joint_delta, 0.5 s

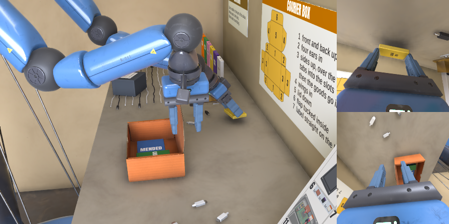R joints 5 32 78 11 -113 -105, 606 -225 192, -3 18 -98, -97 -23 -1, 44. L joints -5 32 44 -23 -43 42, 728 216 43, 57 22 -79, -40 92 -4, 73. Torso joints 719. Base. Camera 683 -981 557, -14 91 -40, 99 12 -6

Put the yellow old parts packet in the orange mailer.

R500500501500500500500 L557290899699362171494 B500500500
